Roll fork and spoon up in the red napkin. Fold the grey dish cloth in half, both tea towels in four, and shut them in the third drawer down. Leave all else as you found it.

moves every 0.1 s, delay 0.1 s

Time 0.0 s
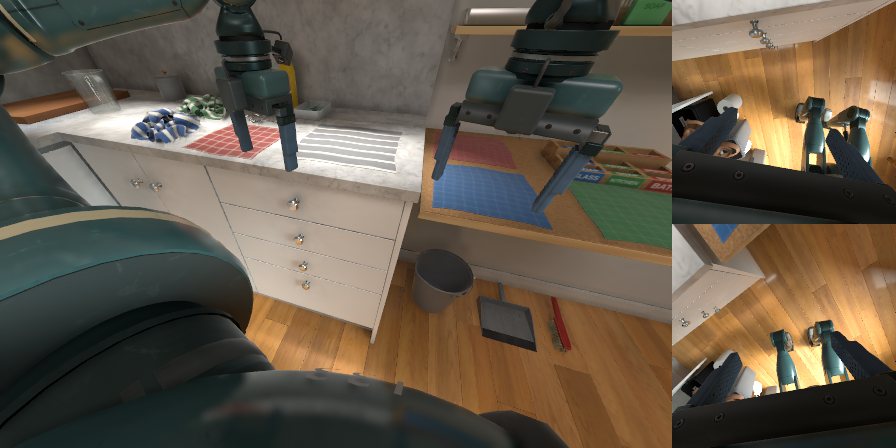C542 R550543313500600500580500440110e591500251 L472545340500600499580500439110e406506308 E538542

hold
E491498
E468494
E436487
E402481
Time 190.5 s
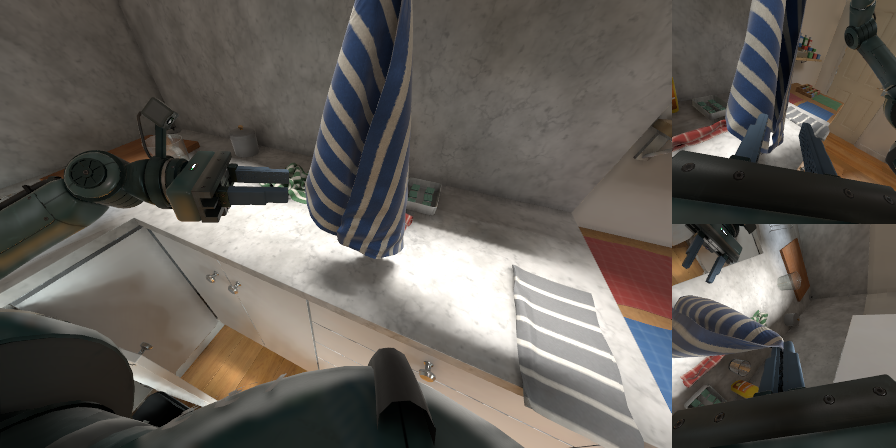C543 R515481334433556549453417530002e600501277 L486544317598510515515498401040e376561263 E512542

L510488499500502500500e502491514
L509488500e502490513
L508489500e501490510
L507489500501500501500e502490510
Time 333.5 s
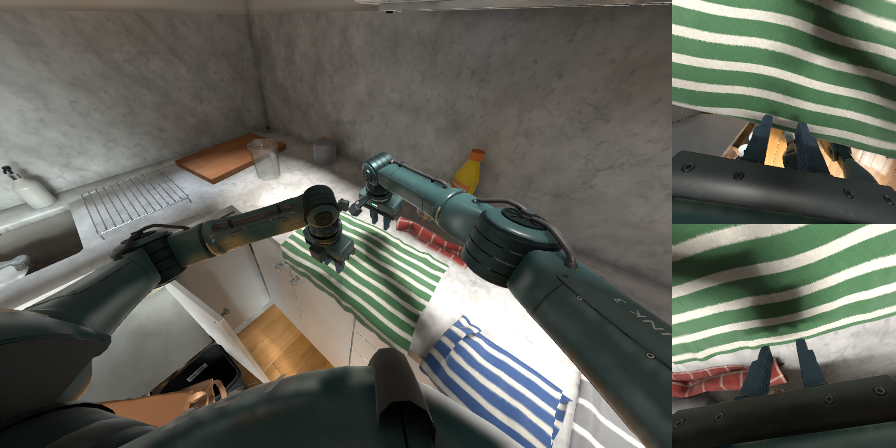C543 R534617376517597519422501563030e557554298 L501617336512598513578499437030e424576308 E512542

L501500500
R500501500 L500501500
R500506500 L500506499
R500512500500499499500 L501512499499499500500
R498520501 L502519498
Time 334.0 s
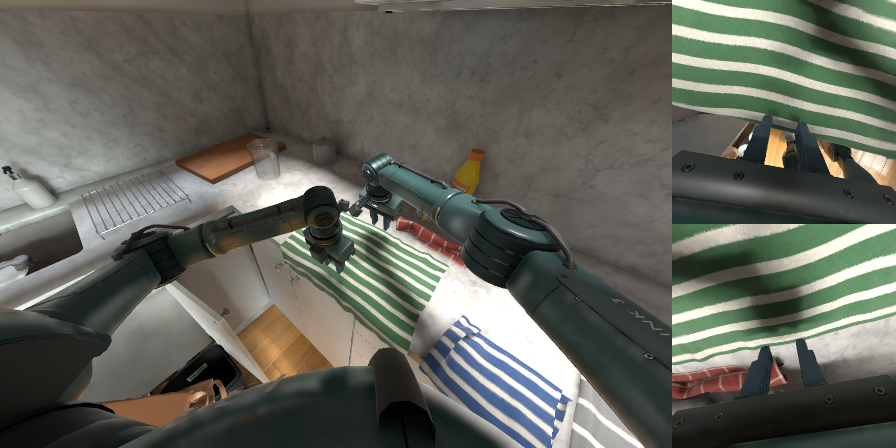C543 R534618376517597519422501563030e557555298 L501618336512598513578499437030e424576308 E512542

R497524502 L502524498500499500500
R497522501500499500500 L502522498
R499515500 L501516498500499500500
R500509500 L501508499
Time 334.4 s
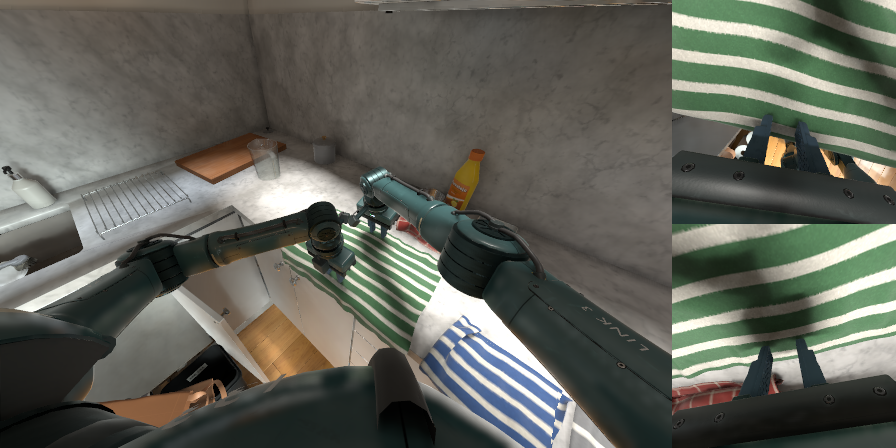C543 R533627377517597519421502562030e548558297 L502627336511599513579499438030e424580306 E512542

hold
L500500500
hold
hold
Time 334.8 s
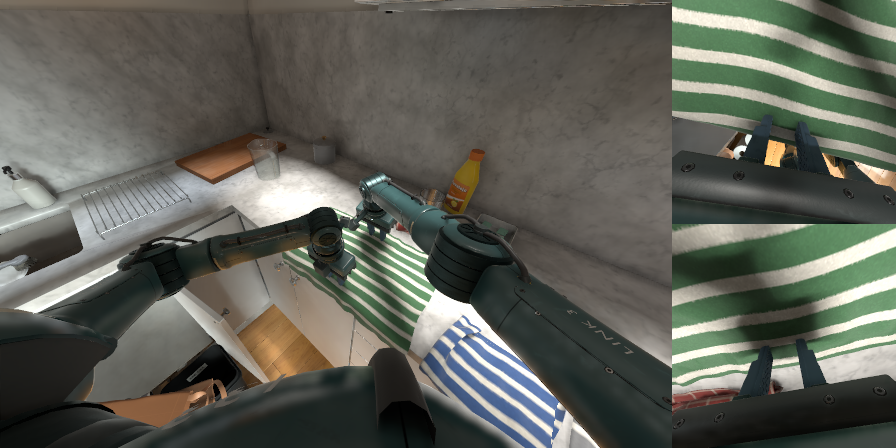C543 R533629376517597519421502561030e545559296 L502629335511599513579499439030e425581305 E512542

hold
hold
R501499500
hold
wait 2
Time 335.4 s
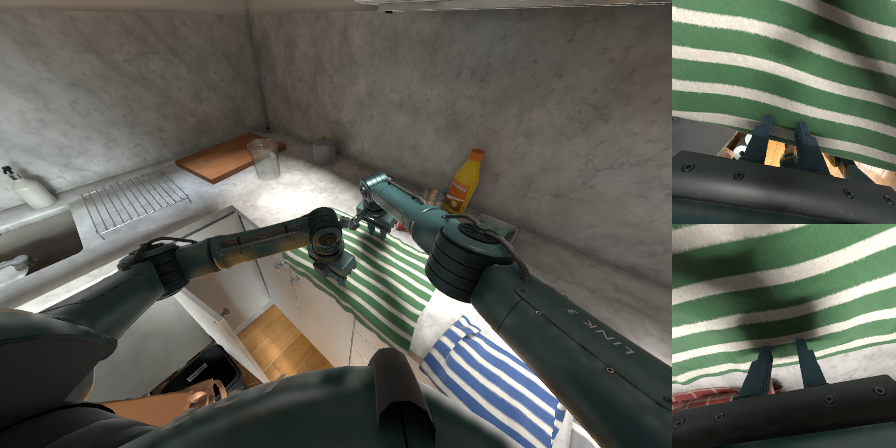C543 R533629377517597519421502562030e545559296 L502629335511599513579499439030e425581305 E512542

R500501500 L500501500
R500502500 L500502500
R500503499 L500503500
L501504501
R501501500
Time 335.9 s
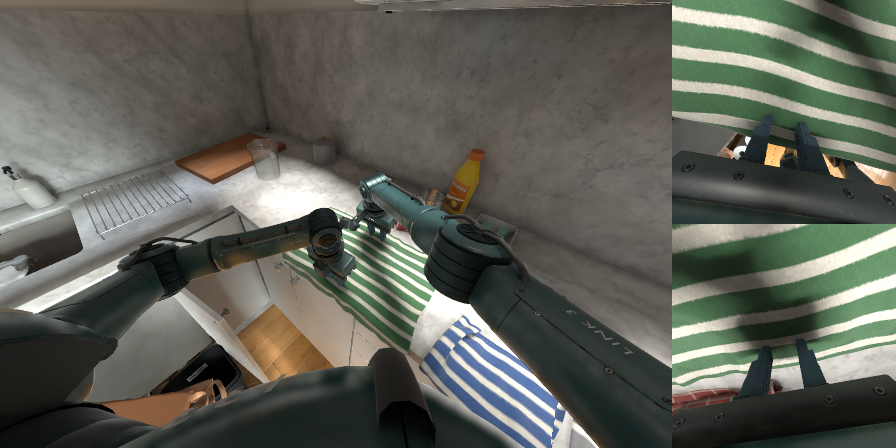C543 R533630376517597520421502561030e545559296 L502630335511599513579499439030e425581305 E512542

hold
L500503500
hold
hold
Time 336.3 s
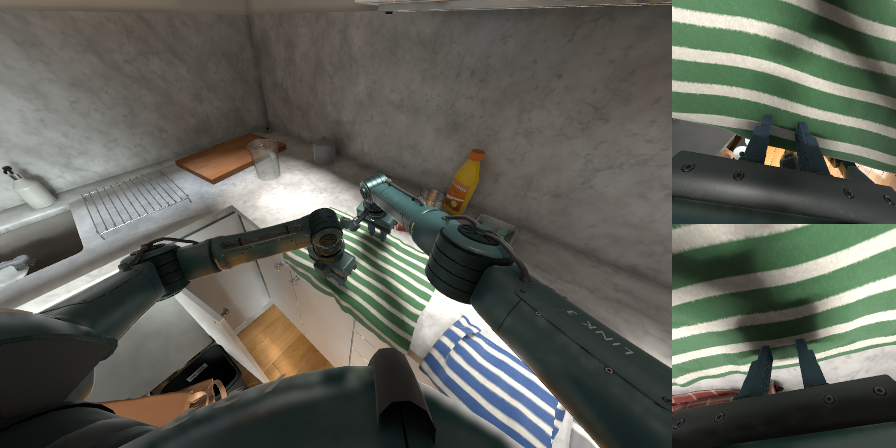C543 R533630376517597520421502562030e545559296 L502630336511599513579499439030e425581305 E512542

hold
hold
R500500500500500500495 L500503500500500500495
hold
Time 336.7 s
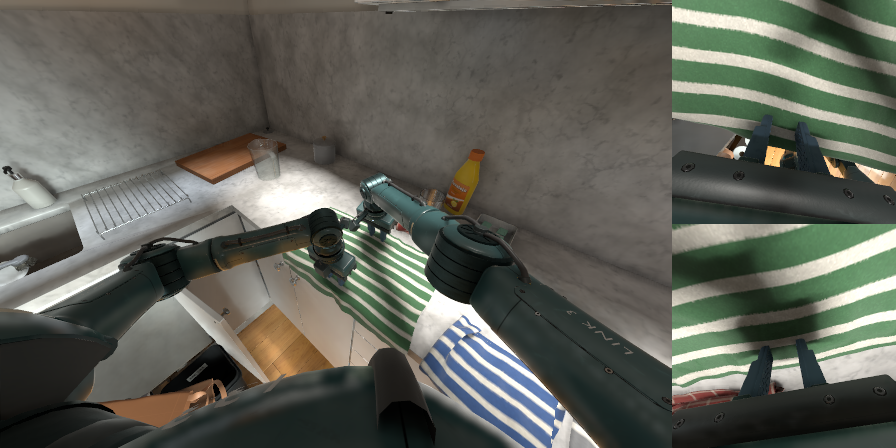C543 R533630376517597520421502562030e545559296 L502630336511599513579499439030e425581305 E512542

R501500501500500500495 L500503500500500500495
R500500501500500500495 L500504500500500500495
L499504500500500500495
R500500500500500500495 L499503499499500500495
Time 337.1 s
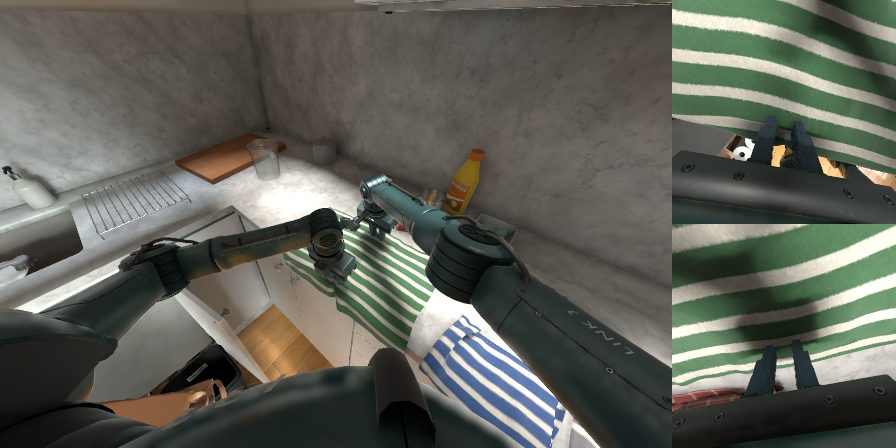C543 R533630377517596520421502562020e545559296 L502630336511598513579499439020e425581305 E512542

L499504499499500500495
R501501500500500500495 L500504500500500500495
L500504500500500500496
R499500500500500500497 L500504499500500500497
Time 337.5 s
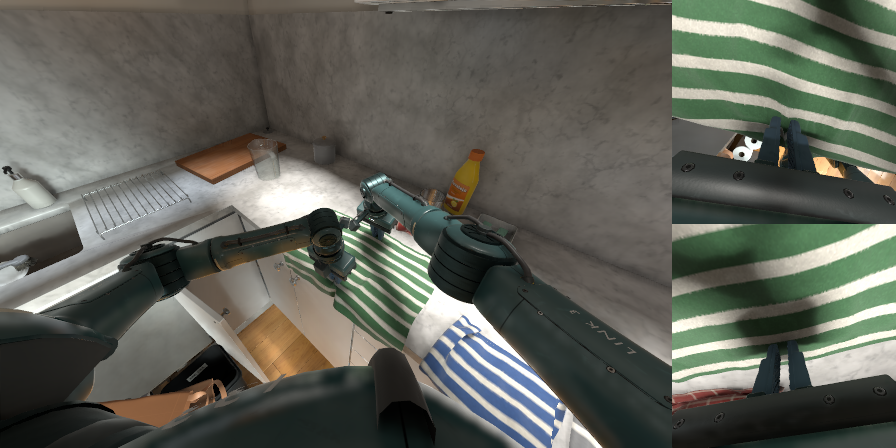C543 R533630377517596520421502562010e546559296 L502630336512598513579499439010e425581305 E512542

L499504499499500500497
R500501501500500500497
R501502500 L499504500500500501497
R500503500
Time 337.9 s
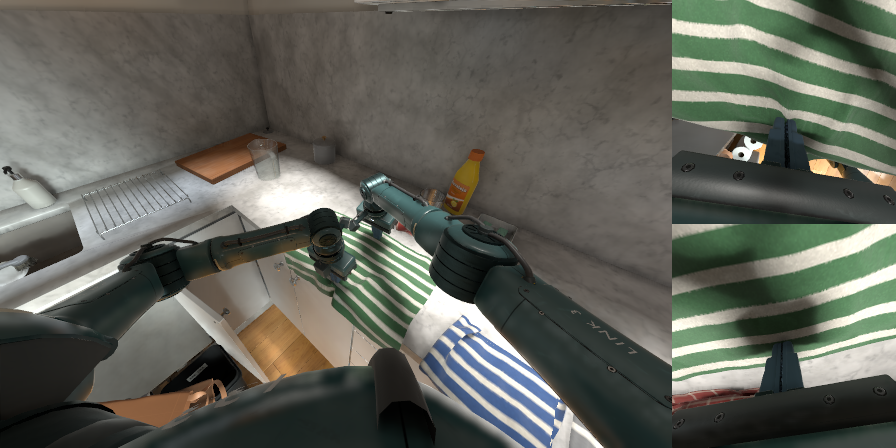C543 R533630377517596520421502562000e546560296 L503630336512598513579498439001e425581305 E512542

hold
L498504500499500500505
hold
hold
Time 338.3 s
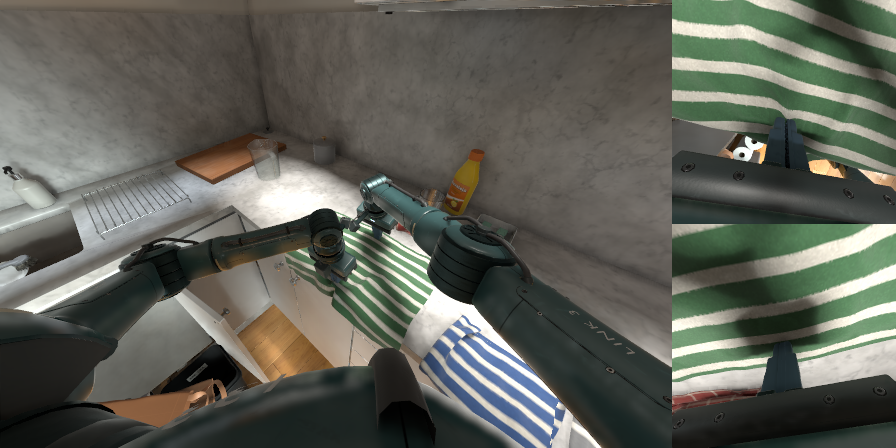C543 R533630377517596520421501561000e546560296 L503630336512598513579499439002e425581305 E512542

L499504500
hold
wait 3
R500499501500500499500
R499496501501500498500
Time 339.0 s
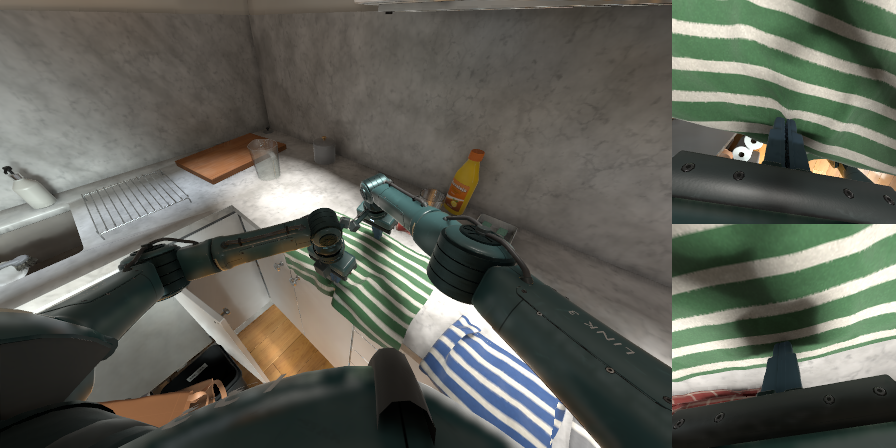C543 R533630377517596520421502562000e546559296 L503630336512598513579498439002e425581305 E512542

R499494500502500497500
R500494499502500498500
hold
hold
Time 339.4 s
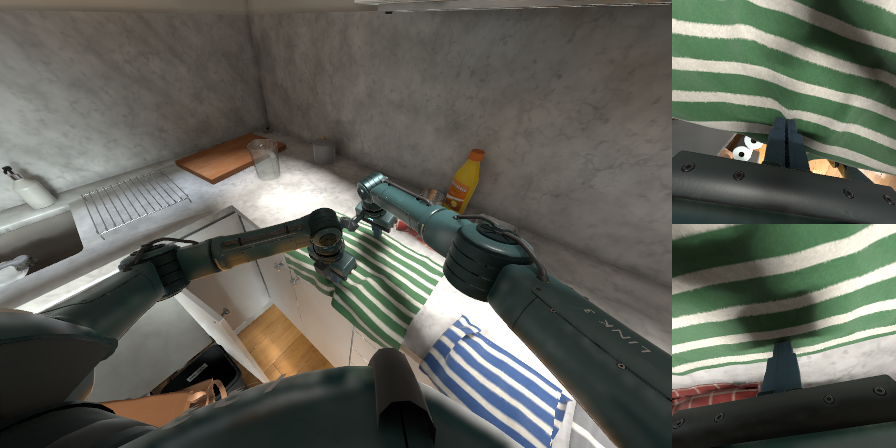C543 R533628376520595522421502561000e552560297 L503630336512599513579498439002e425581305 E512542

R500500500500500499500
hold
R500500501500500500500
hold
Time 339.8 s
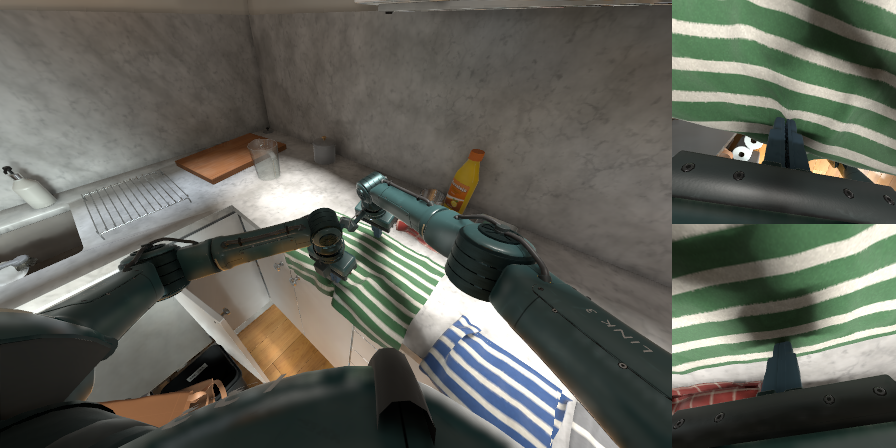C543 R533628376521595523421503562000e552560297 L503630336512599513579498439002e425581305 E512542

hold
R499500500501500499530
R500500500502500499500
R500500500502500498500
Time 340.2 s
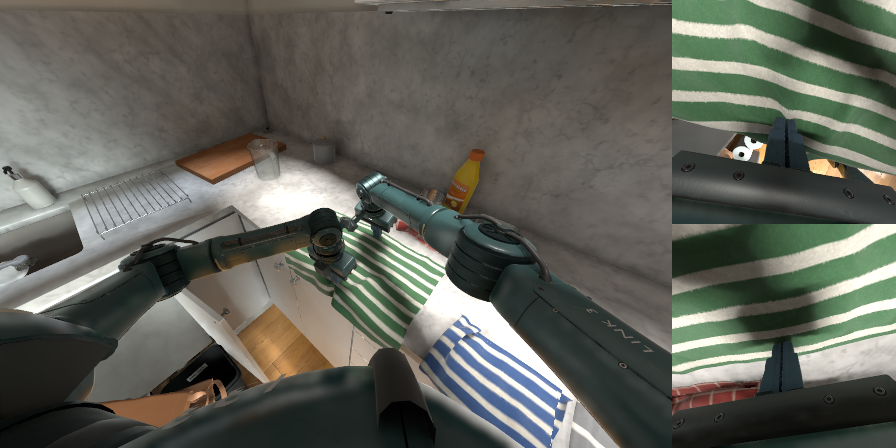C543 R533627376522595524421503561005e553560297 L503630336512599513579498439002e425581305 E512542

R500499500503500497500
R499499500504500497500
R500499500504500497500
R499499500503500498500
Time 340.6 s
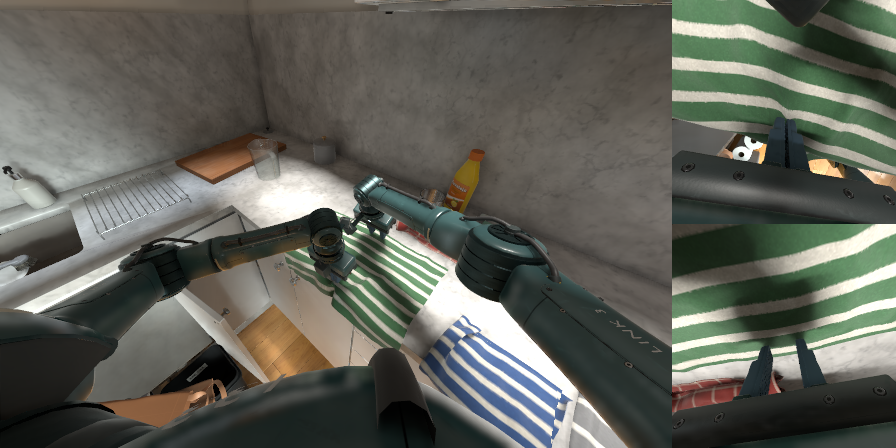C543 R533627376525593528421502562030e556560297 L503630336512598513579498439002e425581305 E512542

R500499501502500498500
hold
hold
hold
R499503501
